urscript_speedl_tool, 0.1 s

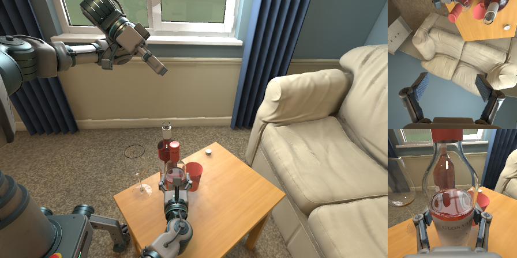R -42 550 458, -10 14 99, 100 0 10, 72. L -74 199 529, 74 63 -23, -5 39 92, 96. Camera 1174, 2 59 81, 100 -4 0

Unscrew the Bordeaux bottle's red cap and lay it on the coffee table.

speedl(in_tool([0.059, -0.001, -0.008, 0.00, 0.00, 0.00]), a=5) # right
rq_move(89) # right
speedl(in_tool([0.000, 0.000, 0.000, 0.00, 0.00, 0.00]), a=5) # left
rq_move(0) # left
